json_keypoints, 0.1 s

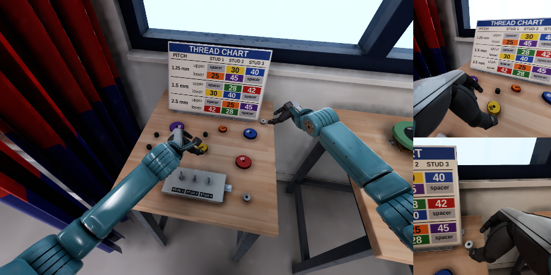R 680 -302 806, 41 51 -76, 78 -62 0, 27, tips 15 17 124, 15 76 126, 6 43 74. L 568 6 808, 30 -59 -75, -89 -45 0, 41, tips 15 -8 124, 15 -85 125, 6 -44 74. Base. Head -4 50. Camera 155 -5 1331, 64 -4 -77, -7 -100 0
{"right": {"points": [631.4, -363.8, 897.2, 661.9, -287.6, 806.5, 698.7, -316.8, 806.5], "thumb": [14.8, 17.5, 124.1], "index": [15.1, 75.5, 125.5], "middle": [6.1, 43.4, 74.4]}, "left": {"points": [532.6, 76.5, 898.2, 540.7, -7.6, 807.6, 595.5, 20.0, 807.7], "thumb": [15.3, -8.1, 124.4], "index": [14.7, -85.4, 125.2], "middle": [6.3, -43.6, 74.4]}, "base": [0.0, 0.0, 0.000], "head": [-0.069, 0.872]}

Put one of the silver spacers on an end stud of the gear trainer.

{"right": {"points": [641.4, -355.3, 877.7, 674.5, -281.3, 787.0, 705.8, -306.1, 787.0], "thumb": [15.3, 21.2, 123.6], "index": [15.6, 71.1, 125.0], "middle": [6.0, 43.5, 74.1]}, "left": {"points": [532.6, 76.7, 897.3, 540.5, -7.4, 806.7, 595.5, 20.3, 806.7], "thumb": [15.4, -8.8, 124.4], "index": [14.7, -85.6, 125.2], "middle": [6.3, -43.6, 74.1]}, "base": [0.0, -0.1, 0.000]}
